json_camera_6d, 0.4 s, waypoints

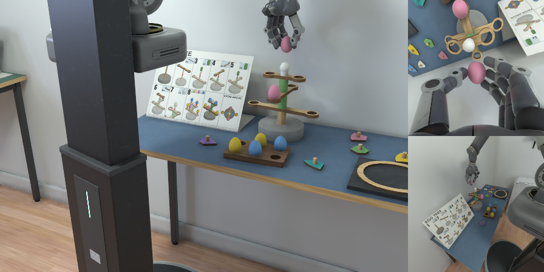R 297 -340 1600, 18 84 51, -62 -30 73, 37, tips 0 -30 176, 30 24 178, 0 31 179, -30 23 178. Base. Camera 668, -1 -92 -39
{"arm": {"position": [0.297, -0.340, 1.600], "rotation": [-0.764, 0.446, -0.466, -0.618, -0.303, 0.725], "gripper": 0.037, "thumb": [0.000, -0.030, 0.176], "index": [0.030, 0.024, 0.178], "middle": [0.000, 0.031, 0.179], "ring": [-0.030, 0.023, 0.178]}, "base": [0.000, 0.000, 0.000]}

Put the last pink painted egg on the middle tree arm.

{"arm": {"position": [0.330, -0.281, 1.660], "rotation": [-0.759, 0.457, -0.464, -0.623, -0.300, 0.723], "gripper": 0.023, "thumb": [0.000, -0.029, 0.176], "index": [0.030, 0.026, 0.178], "middle": [0.000, 0.027, 0.178], "ring": [-0.030, 0.023, 0.178]}, "base": [0.000, 0.000, 0.000]}
